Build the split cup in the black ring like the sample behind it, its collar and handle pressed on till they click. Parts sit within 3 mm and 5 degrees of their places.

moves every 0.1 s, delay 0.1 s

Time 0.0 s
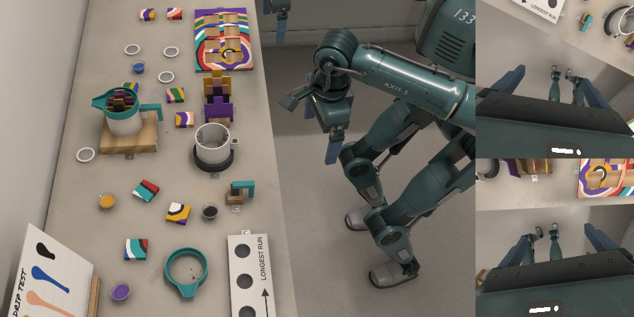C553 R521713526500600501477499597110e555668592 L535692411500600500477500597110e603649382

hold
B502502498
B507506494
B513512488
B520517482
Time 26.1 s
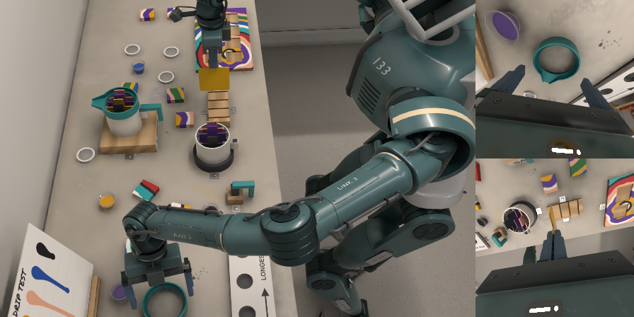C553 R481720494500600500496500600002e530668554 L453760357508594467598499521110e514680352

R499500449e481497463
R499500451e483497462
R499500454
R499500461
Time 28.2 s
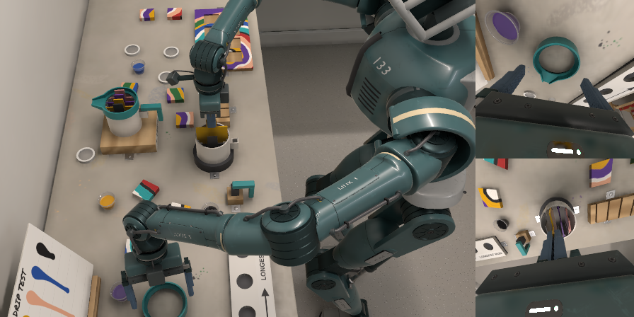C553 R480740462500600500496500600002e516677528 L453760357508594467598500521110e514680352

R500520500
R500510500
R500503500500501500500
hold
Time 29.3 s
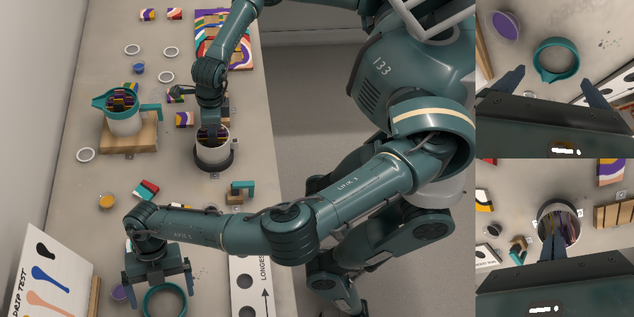C553 R480749462500600500497500600002e516681527 L453760357508594467598500521110e514680352

hold
hold
hold
R500492500 L500496500500496502500
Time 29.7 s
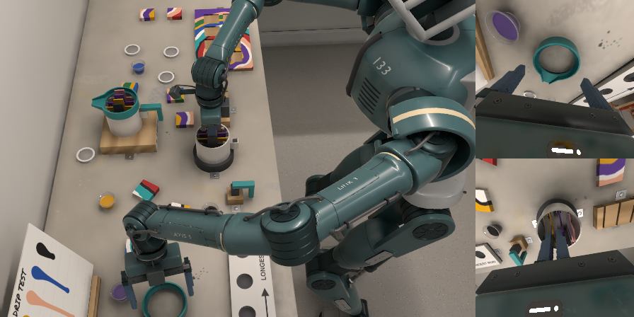C553 R480749462500600500497500600007e516681527 L453760357508594467598500521110e514680352

R500481501 L500492500500492504500
R501471508 L500493500500488506500
R501465516 L501497500500485507500
R501472529 L500500501500483507500
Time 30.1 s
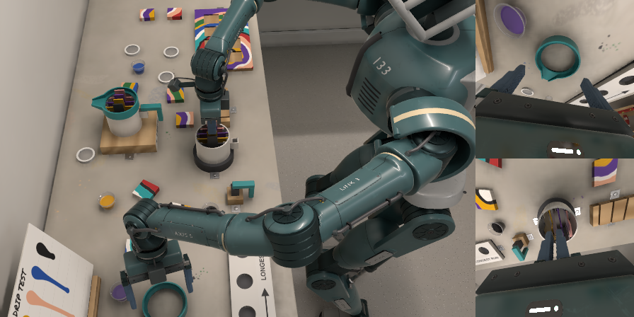C553 R480742463500600500497500600007e516678529 L453757357506594468595505532110e515679351

R502485542500500500540 L500500501500483507500
R502493550500500500540 L500500500500484508500
R502495552500500500540 L500500500500484508500
R502495551500500499540 L500500500501483508500
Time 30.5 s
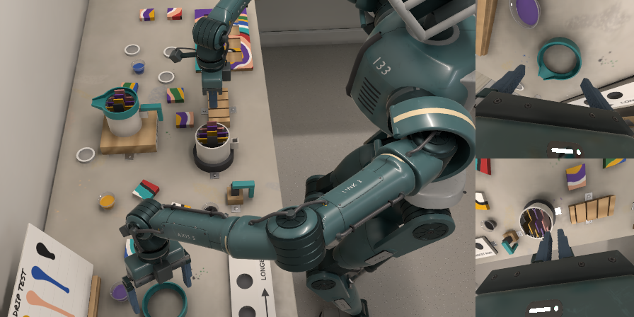C553 R481734479500600500497500600017e522674543 L453757358503595469583515554110e517679349

R502495551500500499534 L500500500501484507500e502498497
R502495551 L500500500500484507500
R502495551 L500500500500484508500
R502495548 L500500500500484508500
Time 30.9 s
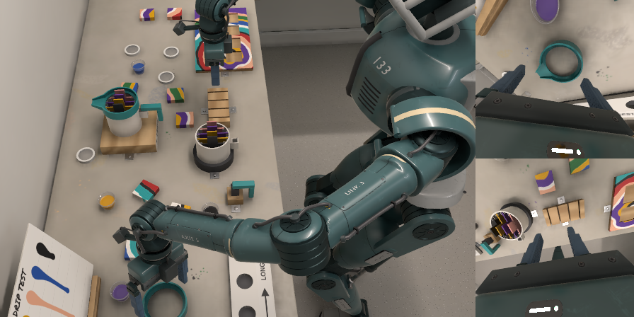C553 R482732501500600500497500600053e532674558 L453757358500595470565523572110e518678347

R502495545e523496522 L499500499500483507500
R502497535 L499500500501483507500e502499498
R501498524 L500500500501484507500
R500498513 L500500500501484508500
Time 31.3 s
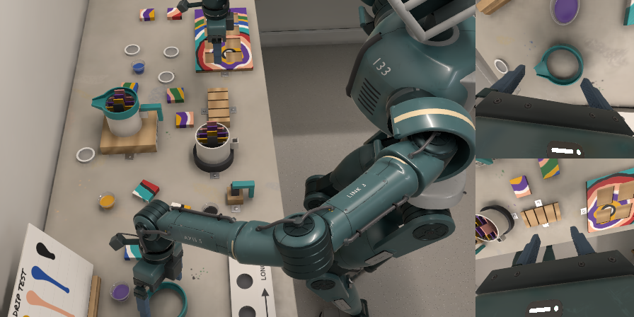C553 R483730520500600499497501600060e542673568 L453757358497595470542528586110e519679346

L500501500501484507500
R500500500 L500500500502484507500
L500500500502483507500
L500500500502483507500e502497498
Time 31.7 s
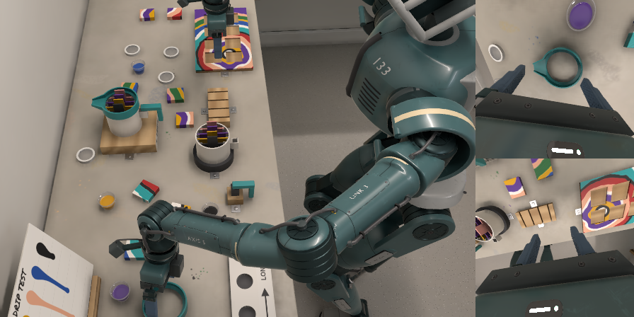C553 R484729523501600500497500600060e543673569 L453757358493596471517530594110e520679344

L500500500502484507500
L500500500502484507500
L500500500503484507500
L499500500503484507500
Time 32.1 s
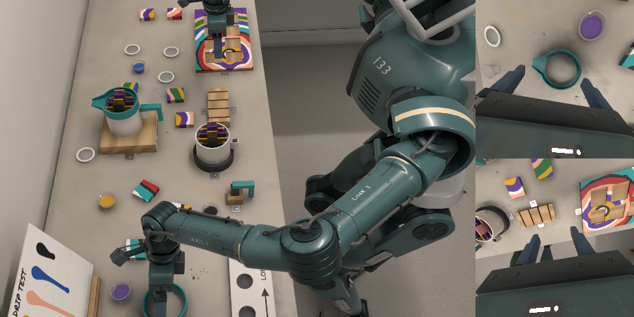C553 R484729523501600500497500600060e543673569 L453757358490596472490527596110e521678343

L500500500503484507500
L500500500503484507500
L500500500503483507500
L500500501503484507500
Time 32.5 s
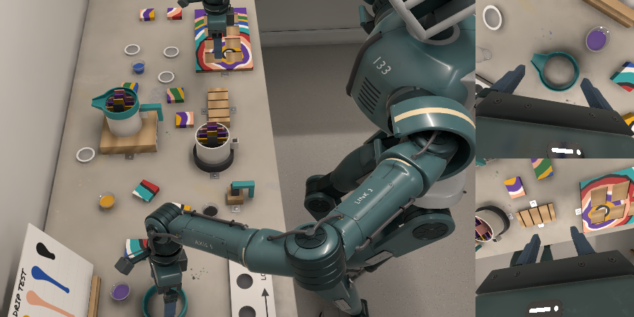C553 R484729523501600500497500600060e543673569 L453757358486596474465520592110e523679341

L500500500502484507500
L500500499502483507500e501498499
L500500500503483507500
L499499500503484507500
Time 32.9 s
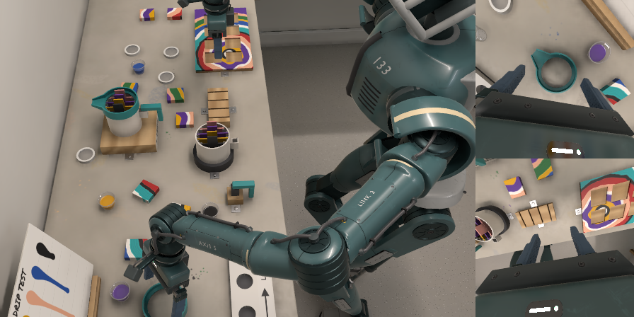C553 R484729523501600500497500600060e543673569 L453757358483595474442512580110e524679340

L500500499503484507500
L500504500502487506500
L500508500501490504500
L500507500501494502500
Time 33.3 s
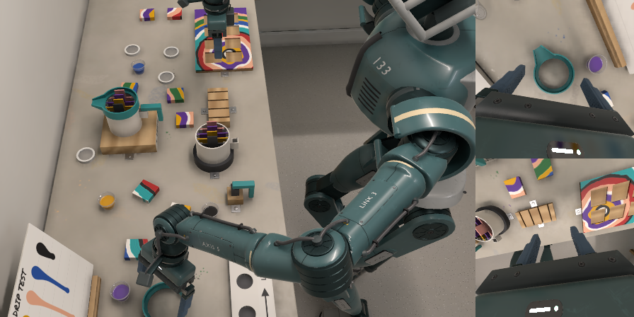C553 R484729523501600500497500600060e543673569 L453758357480594474424502565110e525679339

L500504500
hold
hold
L500495500499505498500
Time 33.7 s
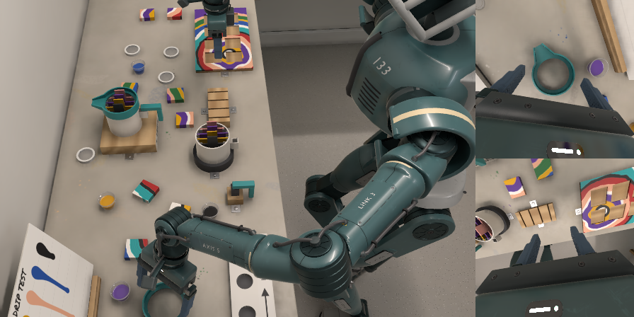C553 R484729523501600500497500600060e543673569 L453760357479594473421500561110e525680339

L500491500498510496500
L500493501497514495500
L500498501497516494500
L500500500497517493500
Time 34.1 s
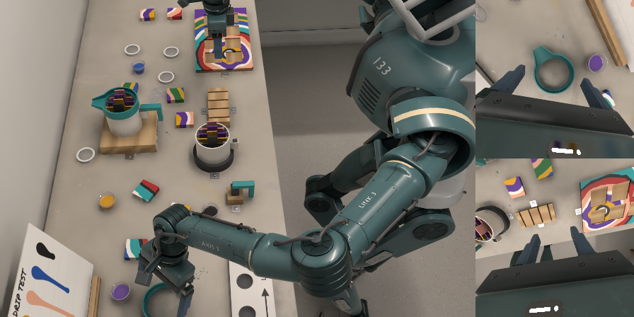C553 R484729523501600500497500600060e543673569 L453757358480594473429505571110e525679339

L500500500497517493500e496496504
L500500500497516494500
L500499500497517494500
L501500500497517493500
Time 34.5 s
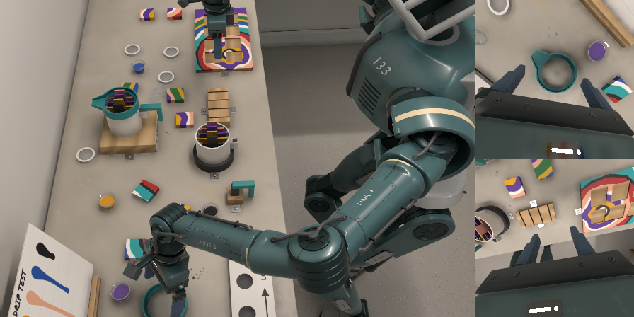C553 R484729523501600500497500600060e543673569 L452757358483595473450515585110e524678340

L501500500497517493500
L500501500497516493500
L500501500496516493500
L500500501497517494500
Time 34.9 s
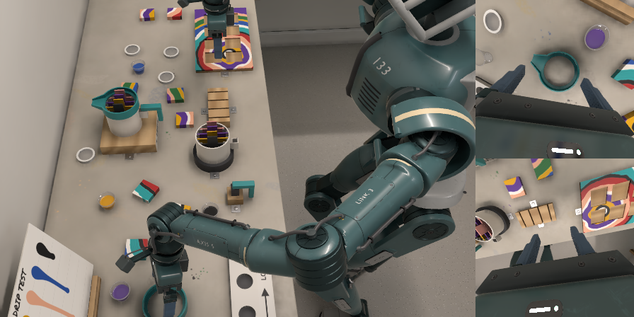C553 R484729523501600500497500600060e543673569 L453757358486595473475523594110e523678341

L500500500497517494500
L500500500497516493500
L500500500497516493500e497496504
L500500500497517494500
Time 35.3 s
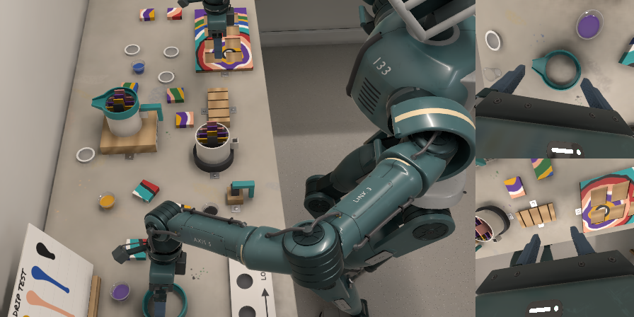C553 R484729523501600500497500600060e543673569 L453757358488595471501529596110e522678343

L500500500498517494500
L500500500498517493500
L500500500498517493500
L500500501498517493500
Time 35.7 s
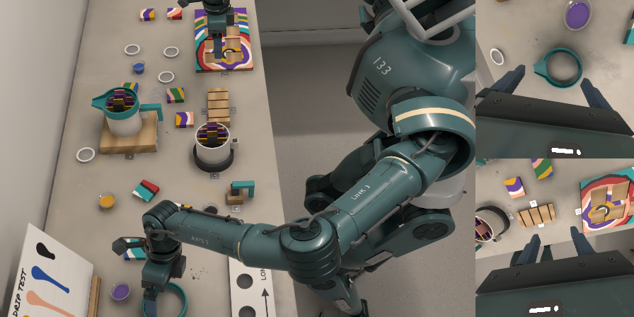C553 R484729523501600500497500600060e543673569 L453757358490595471528531591110e521678344

L501500500498516493500
L500500500499516493500
L500500500499517493500
L500500501499517493500e497496504
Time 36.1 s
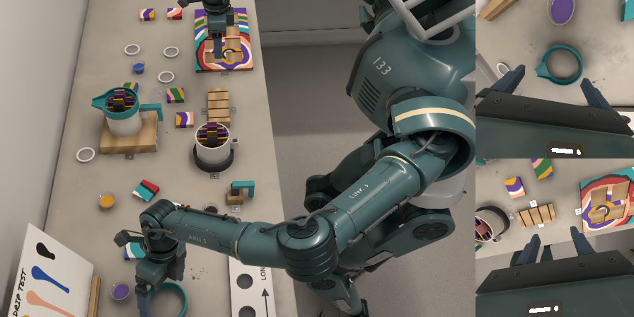C553 R484729523501600500497500600060e543673569 L453757358493595470553529580110e520678345

L500500501499516493500
L500500500499517493500
L501500500499517492500
L500500500499516493500
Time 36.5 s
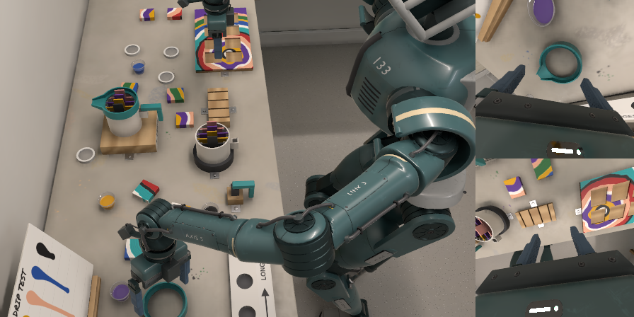C553 R484729523501600500497500600060e543673569 L453757358495595470574523563110e519677346

L500500500499517493500
L500500500499517493500
L500500500499517493500
L500500500498517493500
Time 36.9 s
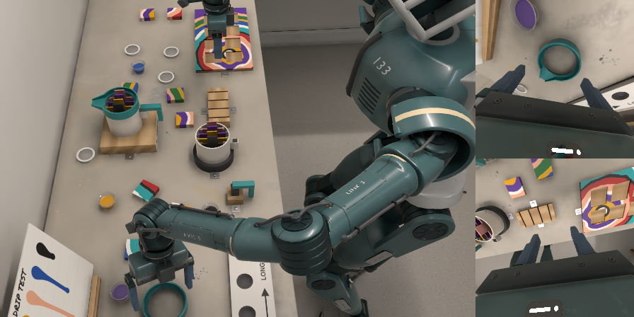C553 R484729523501600500497500600060e543673569 L453757358498595469589515542110e518678347

L500500500498516493500
L500500500499516493500
L500501500499516493500
L500506500499513494500e497500505
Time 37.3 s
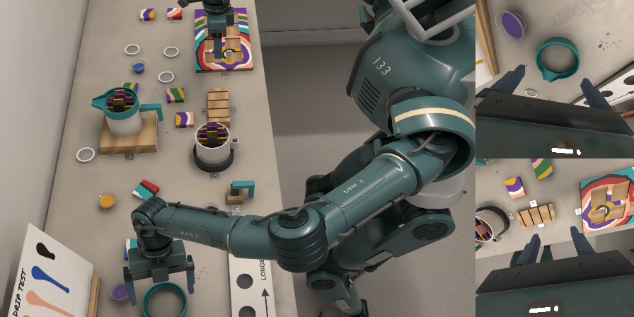C553 R484729523501600500497500600060e543673569 L453757358500594467598506519110e517678349

L500510500499510496500
L500507500
hold
hold
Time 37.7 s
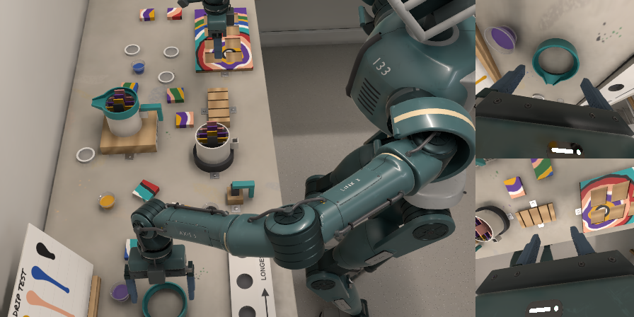C553 R484729523501600500497500600060e543673569 L453760358501594466600500504110e516679350

hold
L500494500500496502500
L500489500501491504500
L500491500501486506500
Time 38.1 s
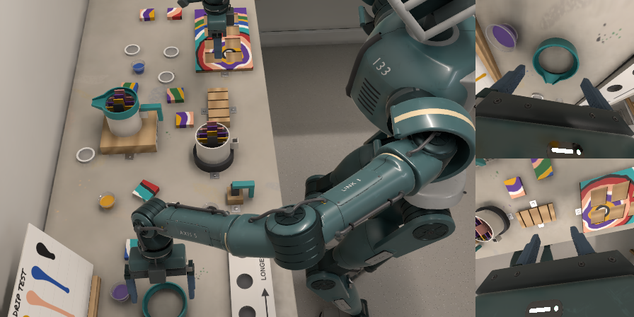C553 R484729523501600500497500600060e543673569 L453759358501594466600502508110e516678350

L500497500501484507500
L499500500501483507500
L499501500501483507500
L500501499501483507500
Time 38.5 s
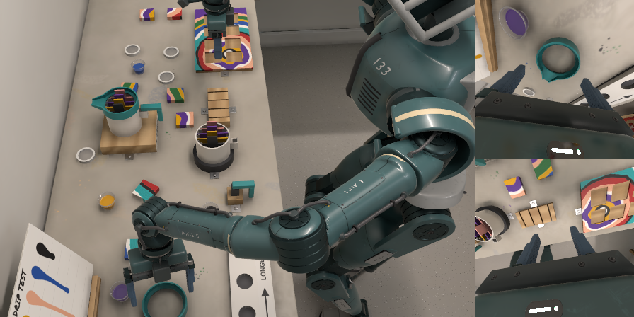C553 R484729523501600500497500600060e543673569 L453757358499595468594511531110e517678348

L500500500501484507500e502496498
L500500500501484507500
L500500500501483507500
L500500499501483507500
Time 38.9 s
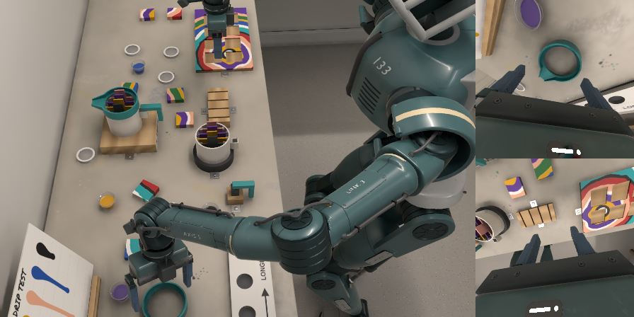C553 R484729523501600500497500600060e543673569 L453757358497595469582520553110e518677347

L500500500501483508500
L500500500501484508500
L500500500501484507500
L499500500502483507500
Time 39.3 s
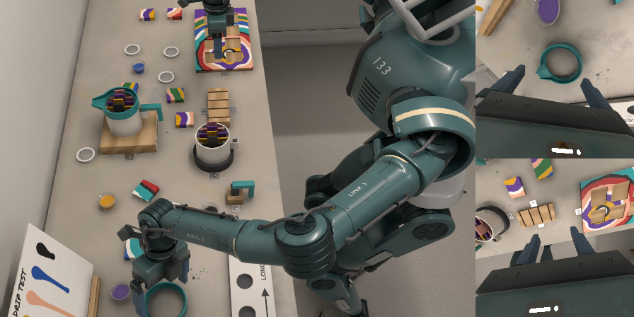C553 R484729523501600500497500600060e543673569 L453757358494595469564528572110e519677346

L500500500502483507500
L500500500501483507500
L500500500501483507500
L500500500502483507500e502498498
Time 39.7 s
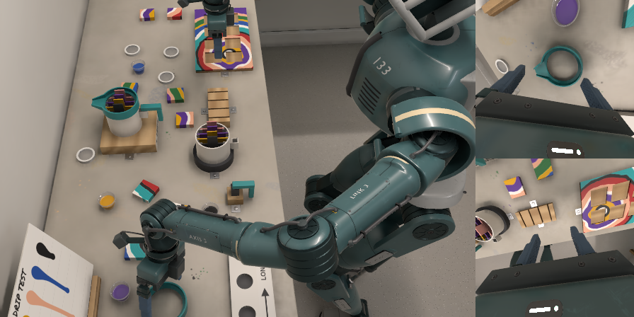C553 R484729523501600500497500600060e543673569 L453757358491595470540531586110e520678344

L500500499503484507500
L500500499503484507500
L500500500503483506500
L500500501503483506500
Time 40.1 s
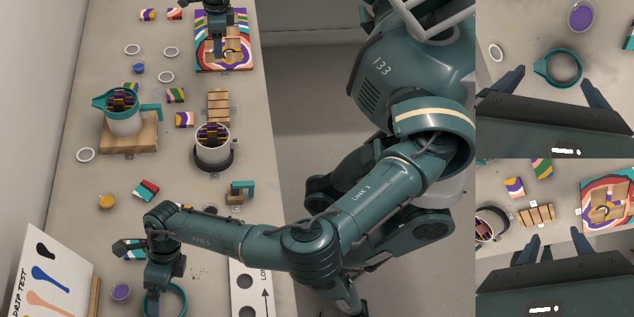C553 R484729523501600500497500600060e543673569 L453757358489595471514530594110e521678343

L500500500503483507500
L500500500503484507500
L500500499503484506500
L500500500503483506500e501498499
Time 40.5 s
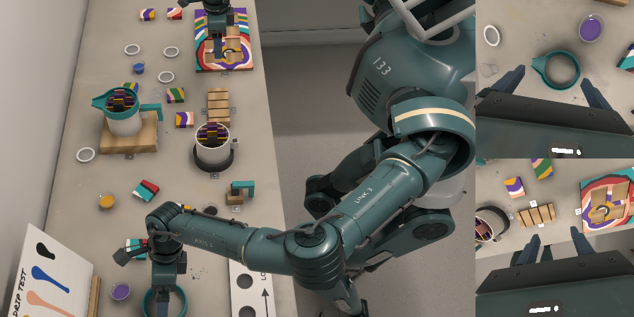C553 R484729523501600500497500600060e543673569 L453757358487595473488526596110e523678342

L499500500503483506500
L499500501503484507500
L500500500503483507500
L500500500503483507500
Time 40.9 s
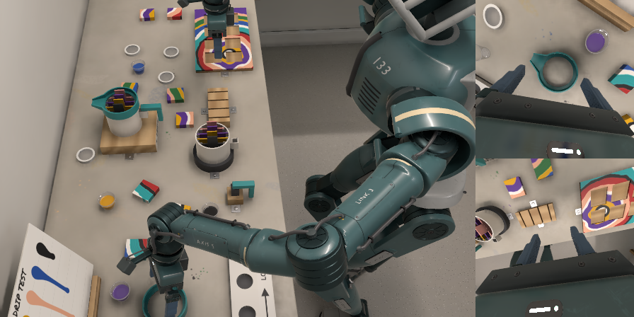C553 R484729523501600500497500600060e543673569 L453757358484595474462519591110e523678341

L500500499503483506500
L500500499503483506500
L500500499503484507500
L500500500503484507500
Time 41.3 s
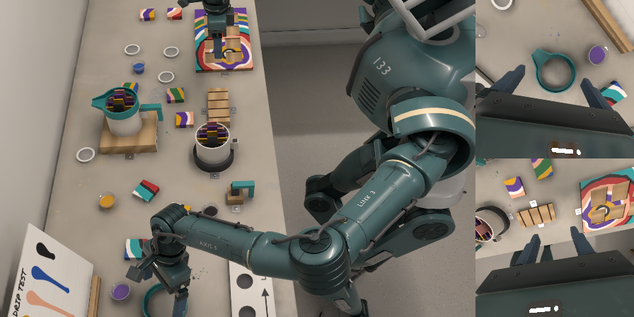C553 R484729523501600500497500600060e543673569 L453757358482595474439510578110e524679340

L500501500503484506500e500498500
L500505500502487505500
L499508500501490504500
L500506500
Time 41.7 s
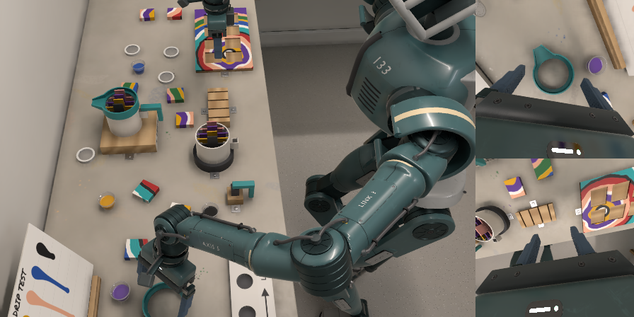C553 R484729523501600500497500600060e543673569 L453759357479594473423501564110e525679339

L500502500
L500500500500500500500
L500500500
L500501501
L501507502
L501513502
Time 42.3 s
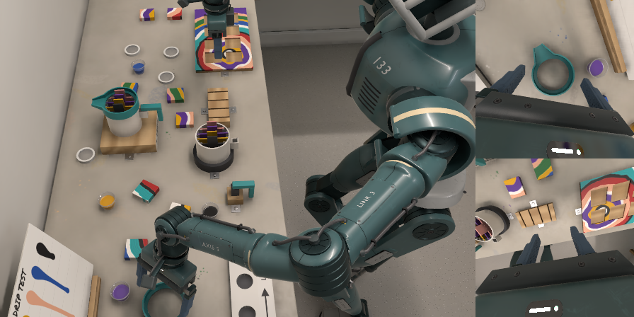C553 R484729523501600500497500600060e543673569 L452760357479594473421500561110e525680340

L500517501
L500517501
L500516500
L500513500
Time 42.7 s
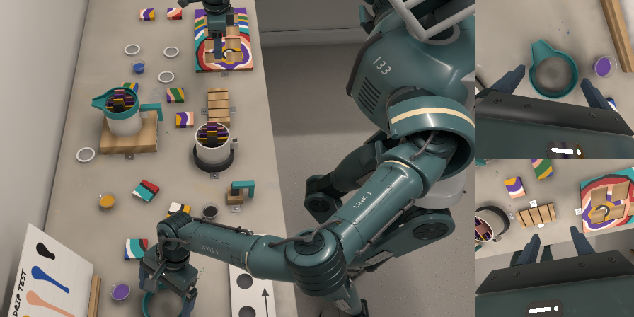C553 R484729523501600500497500600060e543673569 L453766358479594472421501561110e523683341

L500508500
L500502500
hold
hold
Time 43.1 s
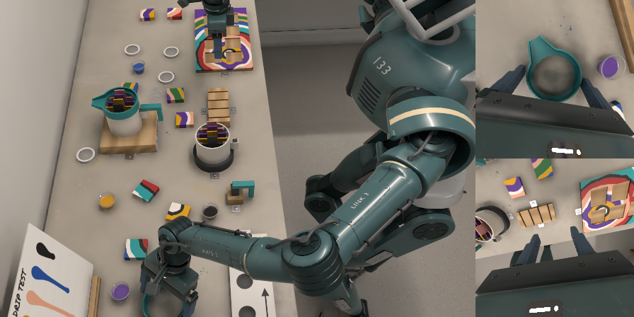C553 R484729523501600500497500600060e543673569 L453770358479594473421500561110e523684342

L500500500501500500460
L500500500501500500460
L500500500500500500460
L500500500500500500460
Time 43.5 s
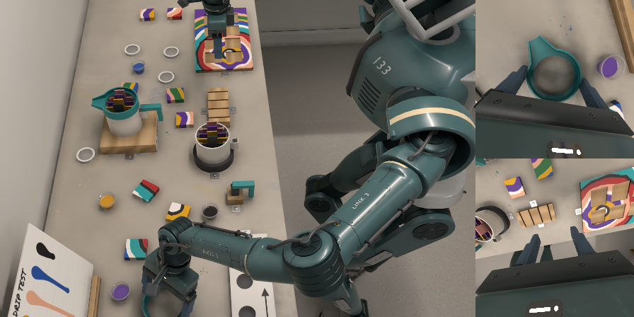C553 R484729523501600500497500600060e543673569 L453770358479594473421500561098e523684341

L500500500500500500490
L500500500500500500490
L500498501500500500490
L501489503500501500500
L501477506500502499500
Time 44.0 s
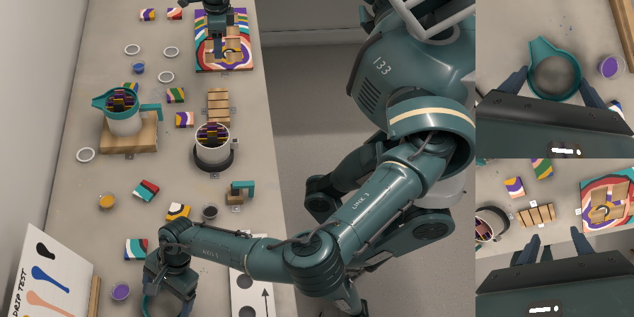C553 R484729523501600500497500600060e543673569 L453770358479594473421500562097e523684341

Re500501500 L502465513500505498500e503483497
L504459521500507498500e501481499
L507461531500510497500e499481502
L508467540500513496500
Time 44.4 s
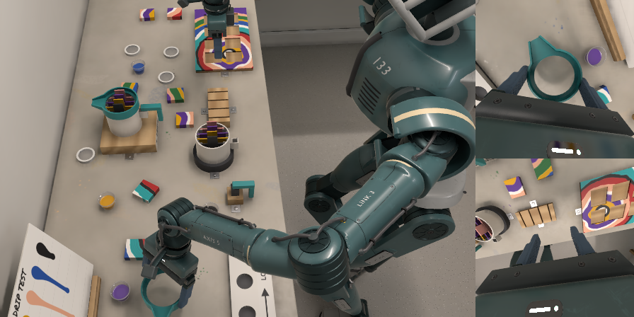C553 R484729523501600500497500600060e543673569 L454756364479594475425501567097e524678340

L509473545500514495500
L509475547500515495500
L510477548501515495500
L511478549501515495500e487487518
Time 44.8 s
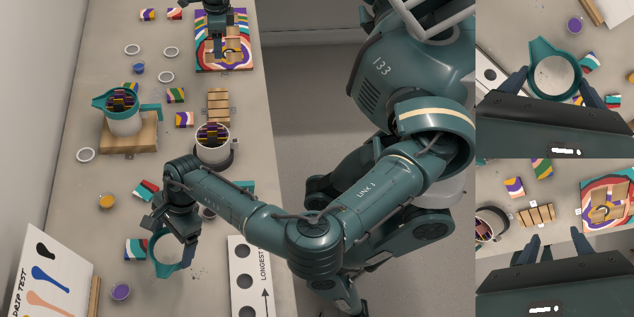C553 R484729523501600500497500600060e543673569 L458744382480596479441506580097e521672344

L510481550501516496500e486486521
L510485550501517496500
L510489550501518496500
L510493549501518496500
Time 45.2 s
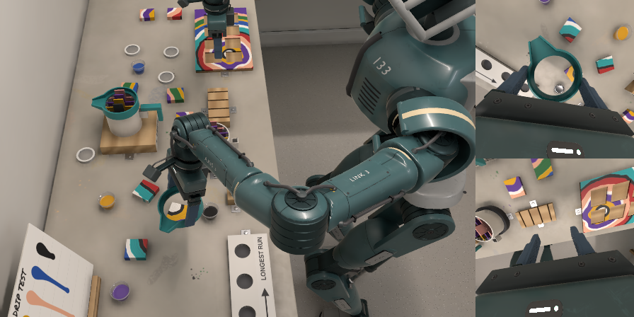C553 R484729523501600500497500600060e543673569 L463735403482597484462508592097e515668353

L510497549501518496500
L510499548501517496500e486498528
L509500546502517497500e487499529
L509501544502517497500e489501527
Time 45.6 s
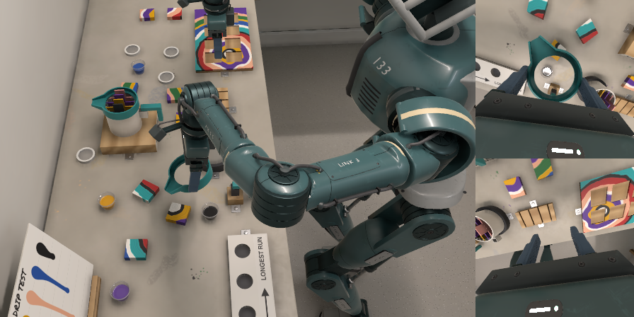C553 R484729523501600500497500600060e543673569 L468733424485598490488509599097e509667364

L509503541502518497500e490504526
L507503538502518498500e492503524
L507505535502518499500
L507505533502518499500
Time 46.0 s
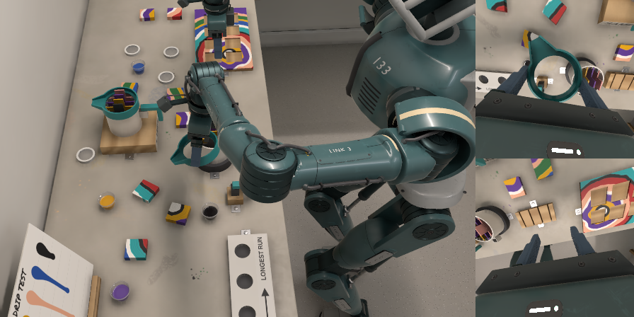C553 R484729523501600500497500600060e543673569 L471734442487599496515506599097e505668376

L507506531502518498500
L506506529502517498500
L506507527502517499500
L505507525502517499500
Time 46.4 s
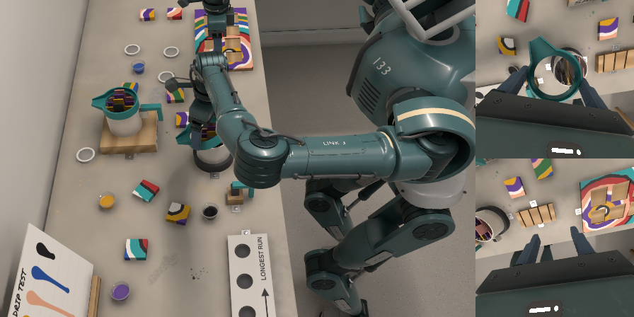C553 R484729523501600500497500600060e543673569 L475737456489599501540503591097e503671384

L505506522502516499500
L504505517501512499500
L502502509501506500500
L500501503
